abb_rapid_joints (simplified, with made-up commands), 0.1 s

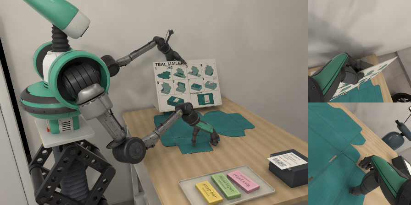R joints 20 16 -17 93 -1 -75 36, 551 -220 15, -2 1 -100, 95 -32 -2, 76, tips 18 0 124, 21 91 125, 4 91 125, -13 92 122, -27 90 109. L joints 74 14 -24 47 24 -72 103, 774 219 301, 57 -60 -55, -34 -79 51, 0, tips 16 -39 124, 21 -52 126, 4 -51 123, -12 -50 122, -27 -49 109. Torso joints 318. Base. Camera -168 -1026 624, 47 81 -35, 86 -51 -5
T_ROB_R: MoveAbsJ [20.4,15.5,-16.8,92.5,-0.8,-74.9,36.2], v10, fine, tool0;
T_ROB_R: g_MoveTo 76.2;
T_ROB_R: Set_thumb [17.9,-0.1,124.5];
T_ROB_R: Set_index [20.7,90.8,125.4];
T_ROB_R: Set_middle [4.0,91.4,125.0];
T_ROB_R: Set_ring [-12.5,92.3,121.6];
T_ROB_R: Set_little [-26.8,89.9,108.9];
T_ROB_L: MoveAbsJ [73.6,13.9,-23.6,47.3,24.4,-71.9,103.3], v10, fine, tool0;
T_ROB_L: g_MoveTo 0.0;
T_ROB_L: Set_thumb [16.1,-38.8,124.1];
T_ROB_L: Set_index [21.1,-51.6,125.7];
T_ROB_L: Set_middle [4.4,-51.1,123.3];
T_ROB_L: Set_ring [-12.1,-50.0,121.7];
T_ROB_L: Set_little [-27.0,-48.8,109.1];
Set_torso [317.6];
Set_base [0.0,0.0,0.0];

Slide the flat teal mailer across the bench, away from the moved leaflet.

T_ROB_R: MoveAbsJ [15.0,17.7,-15.5,98.3,-0.3,-75.2,36.2], v300, fine, tool0;
T_ROB_R: g_MoveTo 76.7;
T_ROB_R: Set_thumb [14.1,-1.2,124.4];
T_ROB_R: Set_index [20.7,90.9,125.4];
T_ROB_R: Set_middle [4.0,90.0,126.1];
T_ROB_R: Set_ring [-12.6,92.3,121.5];
T_ROB_R: Set_little [-27.7,93.3,107.5];
T_ROB_L: MoveAbsJ [73.7,13.8,-23.6,47.2,24.5,-72.0,103.4], v20, fine, tool0;
T_ROB_L: Set_thumb [20.4,-66.6,111.0];
T_ROB_L: Set_index [19.3,-34.4,117.8];
T_ROB_L: Set_middle [4.8,-46.0,120.9];
T_ROB_L: Set_ring [-11.5,-45.8,119.1];
T_ROB_L: Set_little [-27.1,-49.6,109.1];
Set_base [0.0,-0.1,0.0];
